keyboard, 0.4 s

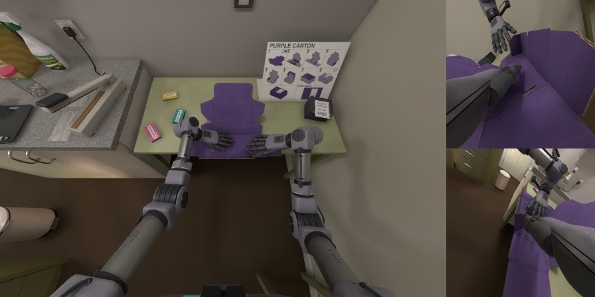R 228 695 287, -1 100 1, -98 -1 22, 31, tips 55 104 74, 30 143 97, 5 156 99, -20 144 97, -44 122 85. L -43 762 348, 20 98 -1, -98 19 -3, 30, tips 56 -104 74, 30 -143 97, 5 -154 101, -20 -144 98, -44 -123 85. Base. Head 0 66. Camera 1512, 0 91 41, 100 0 0

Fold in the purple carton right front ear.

R> a1 x1 middle 0 -1 1 L> x15
